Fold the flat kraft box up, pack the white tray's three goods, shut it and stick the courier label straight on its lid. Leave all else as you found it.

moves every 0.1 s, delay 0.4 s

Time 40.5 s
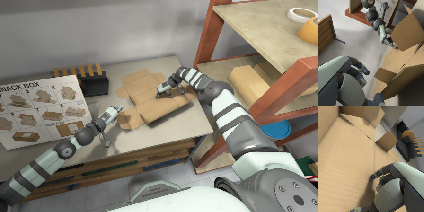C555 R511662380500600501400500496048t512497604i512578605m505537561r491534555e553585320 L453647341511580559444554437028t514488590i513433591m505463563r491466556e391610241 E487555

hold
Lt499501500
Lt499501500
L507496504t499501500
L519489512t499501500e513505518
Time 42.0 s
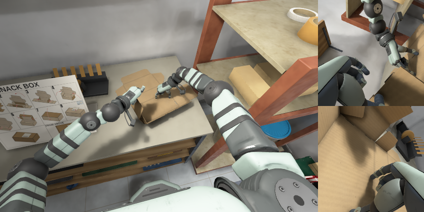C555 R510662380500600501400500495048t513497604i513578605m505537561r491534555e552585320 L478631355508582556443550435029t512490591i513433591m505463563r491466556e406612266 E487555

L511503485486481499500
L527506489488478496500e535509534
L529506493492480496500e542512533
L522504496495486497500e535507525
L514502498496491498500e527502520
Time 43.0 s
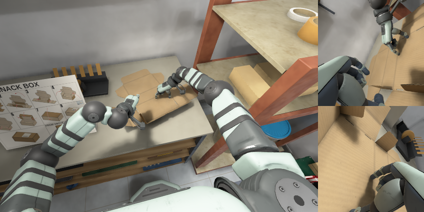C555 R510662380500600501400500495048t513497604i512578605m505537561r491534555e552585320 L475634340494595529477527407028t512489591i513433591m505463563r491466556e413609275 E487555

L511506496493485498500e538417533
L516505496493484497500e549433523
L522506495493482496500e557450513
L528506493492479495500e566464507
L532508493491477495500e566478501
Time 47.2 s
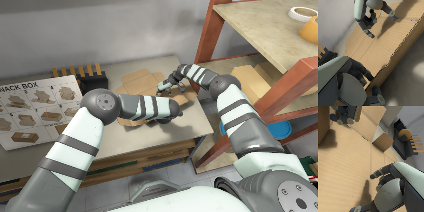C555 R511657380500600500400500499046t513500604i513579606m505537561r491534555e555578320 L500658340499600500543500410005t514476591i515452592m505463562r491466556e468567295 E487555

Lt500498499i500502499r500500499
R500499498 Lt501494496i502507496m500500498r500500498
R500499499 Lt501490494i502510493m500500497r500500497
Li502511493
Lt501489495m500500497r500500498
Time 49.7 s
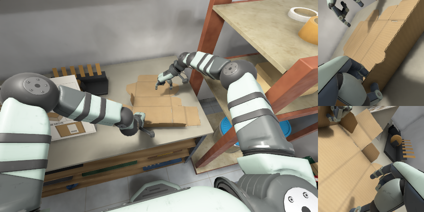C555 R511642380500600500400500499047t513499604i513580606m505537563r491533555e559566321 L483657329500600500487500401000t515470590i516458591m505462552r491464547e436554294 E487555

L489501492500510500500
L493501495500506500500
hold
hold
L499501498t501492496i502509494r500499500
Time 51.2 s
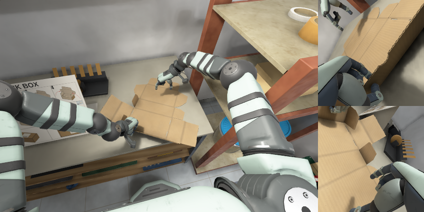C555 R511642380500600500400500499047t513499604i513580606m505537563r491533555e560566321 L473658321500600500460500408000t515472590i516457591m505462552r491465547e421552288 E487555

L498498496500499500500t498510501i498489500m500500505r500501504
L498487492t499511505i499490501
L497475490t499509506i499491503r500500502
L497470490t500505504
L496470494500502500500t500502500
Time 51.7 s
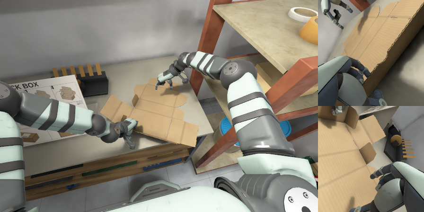C555 R511642380500600500400500499047t513499604i513580606m505537563r491533555e560566321 L472658320500600500462500408020t514484591i514440591m505463558r491466552e420552288 E487555

L492475514500506500500t500499498
L489481535500510500500t500498497
L487486548500512500500
L487489552500513500500
L487491552500514500500
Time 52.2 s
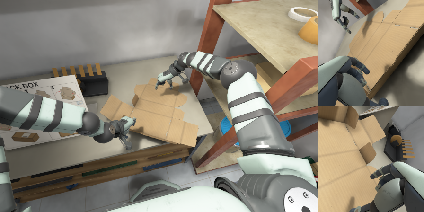C555 R511642380500600500400500499047t513499604i513580606m505537563r491533555e559566321 L470647317500600500462500408037t513495596i513429594m505463562r491466555e417542283 E487555

L488490552500514500500
L488490552500513500500
L488490547500512500500
L492494529501508500500
L497497509
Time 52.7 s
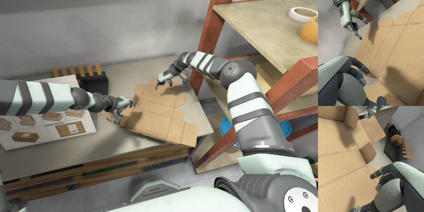C555 R511642380500600500400500499047t513499604i513580606m505537563r491533555e560566320 L464640341500600500443500418035t513493593i513428594m505463562r491466555e416541281 E487555

hold
L500498498
B499501499
B496507491
B489518475
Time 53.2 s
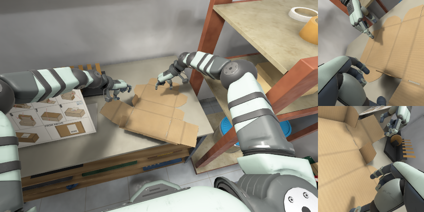C555 R511642379500600500400500499047t513499604i513580606m505537563r491533555e560566320 L459637360500600500429500429035t513493593i513428594m505463562r491466555e421548287 E487555

B481531458
B474542445
B471548436
B470551432
B471549435
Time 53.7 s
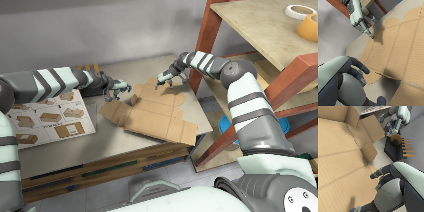C555 R511643379500600500400500499047t513499604i513580606m505537563r491533555e559565319 L459637359499600500430500429035t513493593i513428594m505463562r491466555e420547285 E487555

L501502502499500500500 B474543443
B480533455
B487521471
B495508488
hold
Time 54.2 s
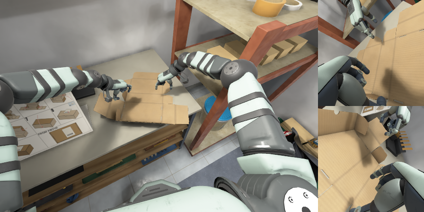C555 R511642380500600500400500499047t513499604i513580606m505537563r491533555e560566322 L459636360500600501430500429035t513493593i513428594m505463562r491466555e421548288 E487555

hold
hold
hold
hold
hold
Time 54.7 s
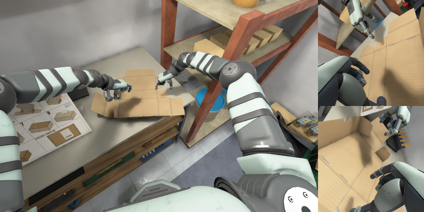C555 R512642380500600500400500499047t513499604i513580606m505537563r491533555e560566321 L459636361500600500430500429035t513493593i513428594m505463562r491466555e422548288 E487555

hold
L500500500
hold
hold
E509500
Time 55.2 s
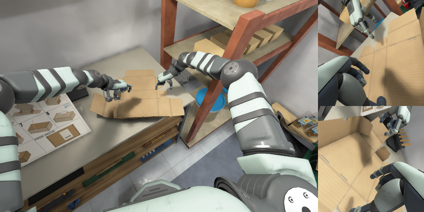C555 R511642380500600500400500499047t513499604i513580606m505537563r491533555e560566321 L459636360500600500430500429035t513493593i513428594m505463562r491466555e421548287 E487555

E528499
E547499
E552499
E538500
hold
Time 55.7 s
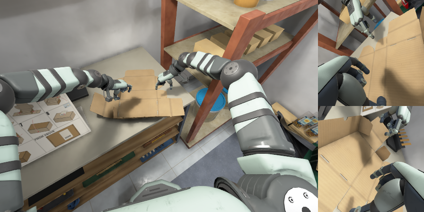C555 R512642380500600500400500499047t513499604i513580606m505537563r491533555e560566320 L460636360500600500429500429035t513493593i513428594m505463562r491466555e421548288 E488555

hold
hold
hold
hold
hold
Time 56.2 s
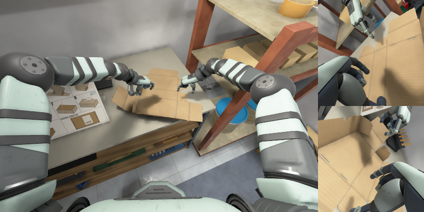C555 R542642375500600500402500520047t513499604i513580606m505537563r491533555e577566306 L487636366500600500416500445035t513493593i513428594m505463562r491466555e435548303 E499555

hold
Lt500502503i500497504
Lt500506508i499491509
Lt501512510i500486509
Lt500515507i501490506
Li501492502
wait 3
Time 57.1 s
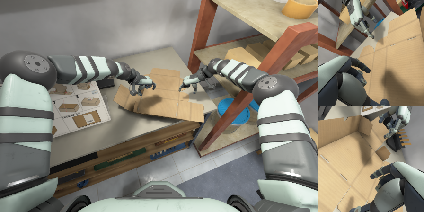C555 R544642374500600500402500521047t513499604i513580606m505537563r491533555e578566306 L488636367500600500416500446045t513499601i512419603m505463562r491466555e435548304 E500555

hold
Rt500499500i500502500
Rt500496500i500505499
Rt500493500i500508499
Rt500493499i500507498
Rt500494499i500505499
Rt500497499
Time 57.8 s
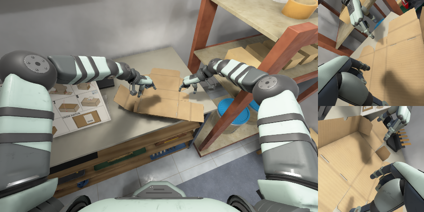C555 R544642374500600500402500521047t513499604i513580606m505537563r491533555e578566306 L488636367500600500416500446060t513510603i513412604m505463562r491466555e435548304 E500555

hold
hold
R497499488501508500500t500506501i500498501 L501516498t500499501i500502501
R495499477502515499500t500509500i500495502 L501532498t500496501i500505501
R494499471503519499500t500512495i500491500 L501538497t500495501
R493499470503520499500t500512490i500489496 L500535498t500495501i500505500
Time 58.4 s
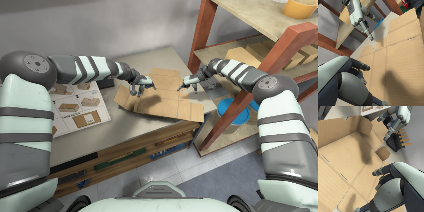C555 R544642374500600500402500521061t513490603i513589604m505537563r491533555e578566306 L488636367500600500416500446060t513510603i513412604m505463562r491466555e435548304 E500555

R492499470503520500500t500512488i500489491 L499534499i500503500
R492499470504520500500t500507491i500491487 L499533500t500498500
R492500470503520499500t500504495i500492490 L500527499
R492500470503520499500t500502498i500497495 L500518499t500499500
R492500471503520499500t500500499i500501500 L500512499t500499499i500501500
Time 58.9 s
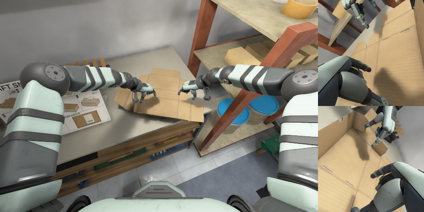C555 R541642364501600504411500545043t513503600i513579604m505537563r491533555e589556300 L489651366499600500416499446053t513506604i513418605m505463562r491466555e437558307 E500555

R492500470503520499500t500505499i500497499m500500499r500501499e501498499 L499511498t500496501i500506501
R492500470503520499500t500500499i500499499r500501500 L499508498500500500500t500489501i500512501m500500498r500500498
R492501472503520499500i500498499 L498508498t500485502i501515501m500500497
R494500483502514500500r500500501 Lr500500497
R497500494t500499500m500500501 Lm500500497
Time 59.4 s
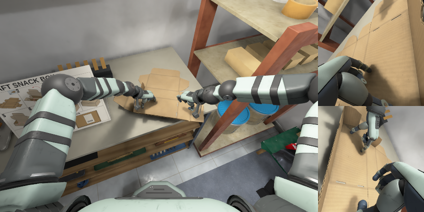C555 R538643350504600508430497572030t513510591i513569592m505537563r491533555e596550294 L489663366500600500416500446049t513503605i513420605m505463562r491466555e440568308 E500555

L498509497t500488501i501510501m500500497r500500498
Lt500490501r500500498
Li500508501m500500497r500500498
Li500507500r500500498
R499500501 Lt500490501i500508500m500500498r500499498
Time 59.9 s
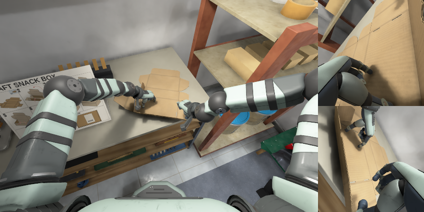C555 R534643339508599511456493589028t513511590i513567591m505537562r491534556e593549298 L489663368501600501416501446044t513501605i513425606m505463559r491466553e440569309 E500555

R499500502 Lt500485501i501513500m500500498r500499498
Lt500486501i501512500m500499498r500499498
Lt500488501i501510500r500499498
Lt500490501i501508500
Lt500491500i501507500r500499499
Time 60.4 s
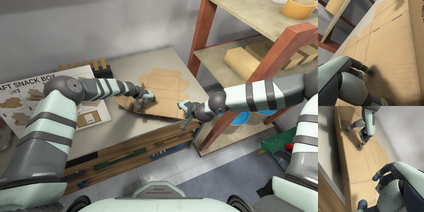C555 R534643339508599511455493589029t513511590i513567591m505537563r491534556e592549298 L489663368501600501416501446043t513500605i512426606m505463555r491466549e440569309 E500555

R499504500 Lt500493500i500505500
R499514499 Lt500494500i500504500
R500523498 Lt500496500i500501500
R500526499501500500500 Lt500497500i500499500m500500501r500500501
R500525502 Lt500498500i500498500m500501502r500501502
R501525503501500501500 Lt500499500i500497500m500501503r500501503
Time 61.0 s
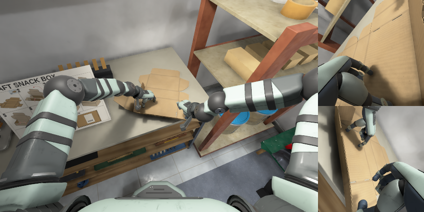C555 R534643339508599511455493589029t513511590i513567591m505537563r491534556e592550298 L489663368500600501416501446042t513499605i512427606m505462553r491464547e440569309 E500555

R503521508501498503500 Lm500501504r500501503
R506513517501496506500e515517494 Lt500501500i500496500r500501503
R506505525502492508500e515512493 Lm500500503r500501503
R500501528501486509500e508508496 Lm500500503
R491500528499482509500e498509502 Lr500500502
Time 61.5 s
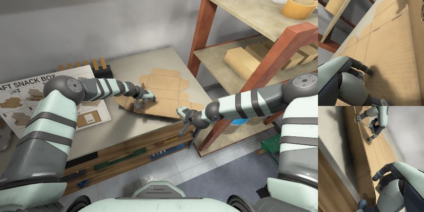C555 R535658339507599512455492589029t513511590i513567591m505537563r491534556e591559301 L489663368500600501416501446042t513499605i512426606m505463555r491465549e440569309 E500555

R483499525496481508500e491510506 Li500495499
R477499520495482507500e483509510 Lt500502500m500500501
R473500512493482505500t500501500e478510512 Lr500500501
R470500505492482504500e474509513 Lm500500501
R469501498491482502500
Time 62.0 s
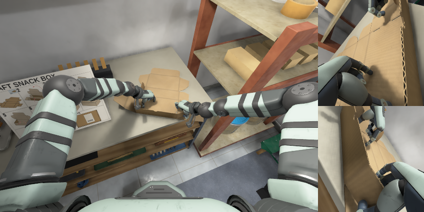C555 R534660351492599512441485579029t513511591i513567591m505537563r491534556e594565300 L489663368501600501416501446042t512499605i512426606m505464560r491466553e440568310 E500555

R468501492491482501500
R470501487491483499500 Li501498500
R474500485492485498500t505505498
R480500485494488497500t506506498
R486499488496492497500t507506497m499498497
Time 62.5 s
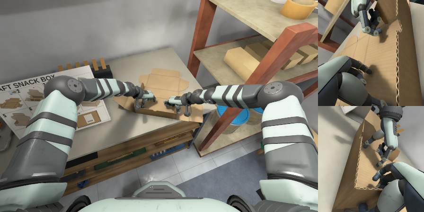C555 R520661356483598492417490554032t509508592i513567591m505539565r491534556e583570305 L489664368500600501416501446045t510501605i511423605m505464561r491466554e440569309 E500555

R492498493498496499500t508506497m499498497
Rt508505497m499498497
Rt506504497m500497498
R504499504501504501500t502501499m501500500
R514495514505512504500t501499499
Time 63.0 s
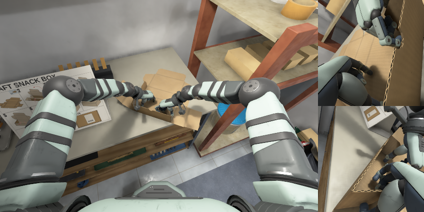C555 R511662349492597478406500534030t510510591i513567591m505538563r491534556e571570309 L489664368501600502416502446045t510503604i512427606m505464561r491466554e440569309 E500555

R523488520508518505500t500498500m500501501
R529480517509520504500t497496501
R530473512510518501500t496496501m500500501
R531467511511514498500
R531472515512507495500e521479487
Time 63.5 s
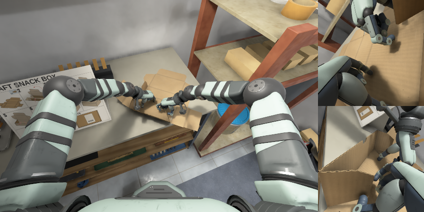C555 R514659352486598484410494544024t517515589i513567591m505536562r491534556e574570308 L489664368501600502416502446045t510503604i512427606m505464561r491466554e440569309 E500555

R531492526513496492500e506496496
R533509536515488489500e495511504
R532517540515484488500
R531519537515484488500
R527522533514486490500
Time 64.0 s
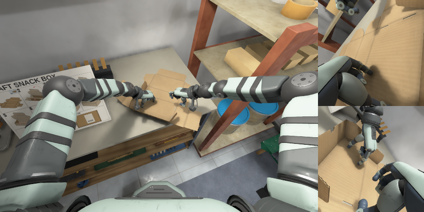C555 R530645361487599508422485561028t513512590i513567591m505536562r491534556e590558302 L489663368501600502416502446045t510503604i512427606m505464561r491466554e440569310 E500555

R521523525511490492500
R511524514506495495500
R504523505502498498500
R499523501
R499520500
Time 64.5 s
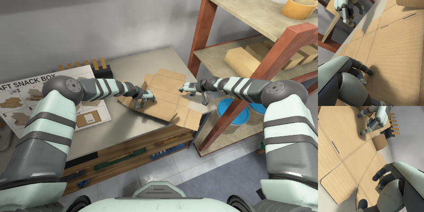C555 R546655381501595531407490534028t513511590i513567591m505536563r491534556e585568305 L489663368501600502416502446045t510503604i512427606m505464561r491466554e440569309 E500555

hold
hold
R501504499
hold
R500504498500501501500t501498501
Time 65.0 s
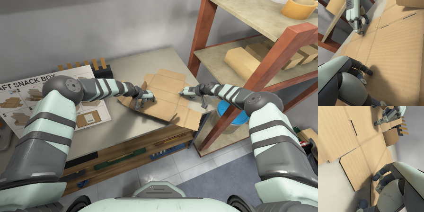C555 R547665384503594535405492530027t513512590i513567591m505536563r491534556e580581306 L489663368501600502416502446045t510503604i512427606m505464561r491466554e440569309 E500555

R497504494500503501500
R494504490500505502500
R493504488500506502500
R493504487500507502500
R493504487500507502500
R493504487500507502500t505499500
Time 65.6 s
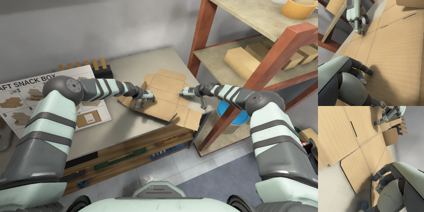C555 R547665383504593536406491532028t511511591i513567591m505536563r491534556e580580306 L489663368501600502416502446045t510503604i512427606m505464561r491466554e440569309 E500555

R491504485500506502500t507499500
R491503486500505502500t510500500
R493501490500502503500 Lt502497500
R494499494t512501500
R495498496500499503500t512501499
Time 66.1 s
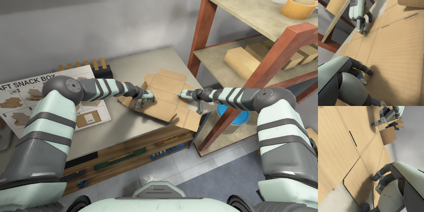C555 R544665378506593537411488544029t506510591i513567591m505536563r491534556e583575305 L489663368501600502416502446044t510503604i512429606m505464561r491466554e439569309 E500555

R494495496501498505500t512502499
R494489496504497510500t510503498
R493482496507495514500
R491480496508494516500
R494481500509495514500t499501499
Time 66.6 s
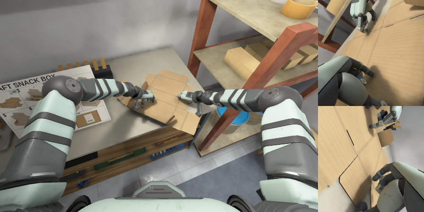C555 R543664376503592538412484545030t512509591i513567591m505536563r491534556e585574304 L489663368501600502416502446041t512502604i513432606m505464561r491466554e439569309 E500555

R494482502508495513500t494499500
R492484502507495512500t493499500
R488486503506496510500
R485491506503498506500t498499500
R481497509498501498500e488500507
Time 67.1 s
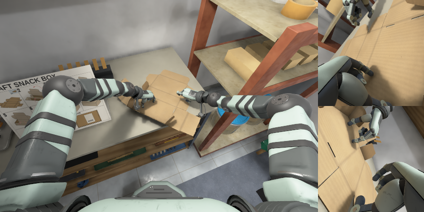C555 R539655375478584549415459533027t519512590i513567591m505536563r491534556e592577301 L489663368501600502416502446041t512500604i513430606m505464561r491466554e440569309 E500555

R479502511494504491500e484490510
R481506510492506487500e480485512
R483510508491506485500e474483513
R486512507491506484500
R486513508491507484500
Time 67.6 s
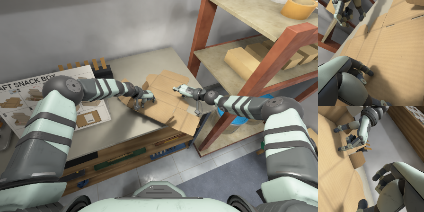C555 R531650378470580552418451529028t513511590i513567591m505536563r491534556e591581301 L489663368501600502416502446041t512501604i513430606m505464561r491466554e440569309 E500555

R485516508491507484500
R485517507492506486500
R487518505494504490500
R491516503496502495500
R496509501
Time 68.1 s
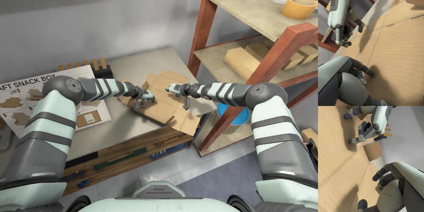C555 R524657382500592539413481544028t513511590i513567591m505536563r491534556e577573307 L489663368501600502416502446041t512501604i513430606m505464561r491466554e440569309 E500555

R499502501
hold
R504496499500501499500
R513485496499502497500
R520475494498502496500
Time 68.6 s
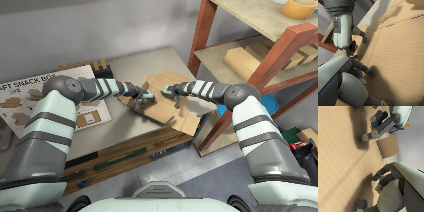C555 R520663384513594532413495550028t513511590i513567591m505536563r491534556e563576310 L489663368501600501416502446041t512501604i513430606m505464561r491466554e440569309 E500555

R523471492499500499500
R523472491500499501500
R526473491501498503500
R530476490502498503500e535481487
R539483487e539486484
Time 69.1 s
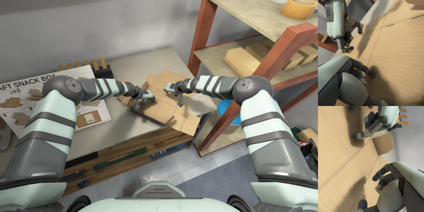C555 R525656382517594530414499552028t513511590i513567591m505536563r491534556e567569310 L489663368501600501416502446041t512501604i513430606m505464561r491466554e440569309 E500555

R537490486501500502500e532491486
R522497492e518496491
R506500498
hold
hold
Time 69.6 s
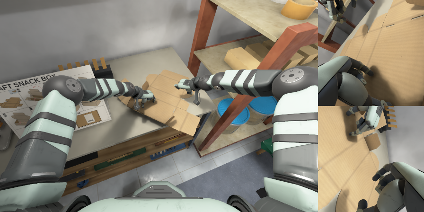C555 R541644376513594533413494550028t513511590i513567591m505536563r491534556e584557304 L489663368501600501416502446041t512501604i513430606m505464561r491466554e440569309 E500555

hold
hold
R501501500
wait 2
R501500501
hold
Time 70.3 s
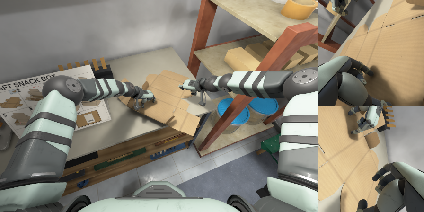C555 R544644375512594533413493550028t513511590i513567591m505536563r491534556e589556301 L489663368501600502416502446041t512501604i513430606m505464561r491466554e440569309 E500555

L500509497
L500504497t501501501i500490500m500500501r500500501
L500498497t501503501i500487500
L498494499499504500500t500506500i500487499m500500501
L495492500500509499500i500493499
L492493500501512498500
L491497500501514498500
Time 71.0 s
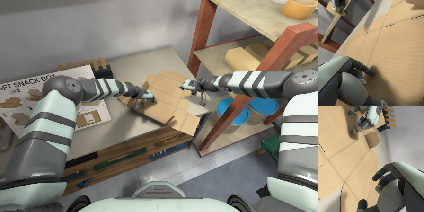C555 R545644375512594533413493550028t513511590i513567591m505536563r491534556e589556301 L489663367501600501416501446042t512501604i513429606m505464561r491466554e440568309 E500555

L490499501501516497500
L491500502501515497500
L494500501501510498500
L498500499
L500501498
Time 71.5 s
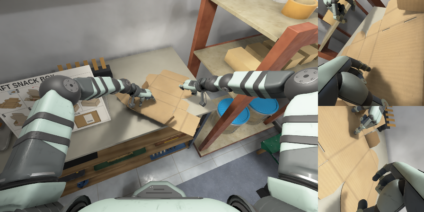C555 R545644374511594533413493550028t513511590i513567591m505536563r491534556e589555300 L486661367503600501408503461054t512506605i513415605m505464562r491466555e438569308 E500555

L500505497500500500500
L500507498
L500507499
L499505499
R499500499
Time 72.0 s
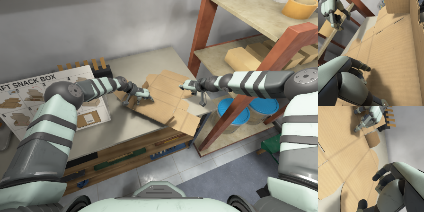C555 R545644374511594533413493550028t513511590i513567591m505536563r491534556e589555300 L484661368506600502403506475054t512506604i512415605m505464562r491466555e438574308 E500555

hold
hold
L500504498500496499500t500497501
L502504497500492499500
L503504496500491499500
